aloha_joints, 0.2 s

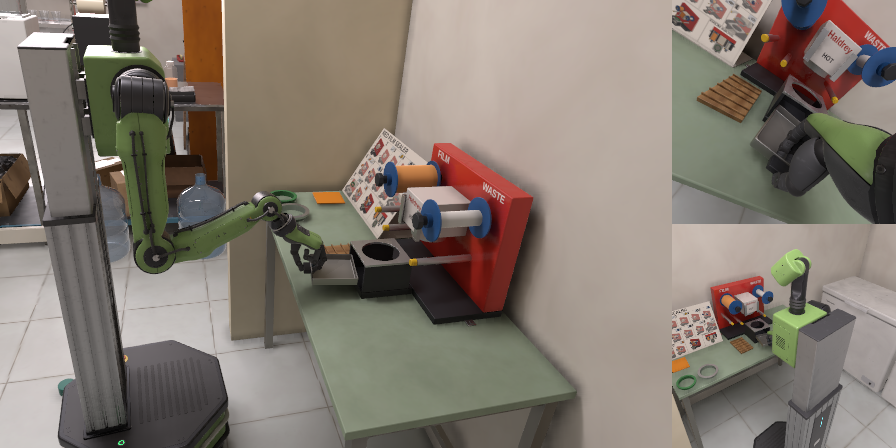R joints -6 12 119 -74 18, 454 -227 63, 6 -1 -100, 97 -22 6, 17, tips 16 30 124, 24 62 126, 6 62 125, -10 43 55. Torso joints 703. Base. Camera 51 -1316 775, 36 82 -44, 93 -36 8
[-0.103, 0.204, 2.072, -1.285, 0.317, 0.18, 0.016, 0.030, 0.124, 0.024, 0.062, 0.126, 0.006, 0.062, 0.125, -0.010, 0.043, 0.055, 0.703, 0.000, 0.000, 0.000]

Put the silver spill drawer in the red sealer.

[-0.101, 0.195, 2.071, -1.279, 0.316, 0.02, 0.017, 0.050, 0.118, 0.022, 0.051, 0.122, 0.006, 0.050, 0.119, -0.010, 0.043, 0.055, 0.703, 0.000, 0.000, 0.000]
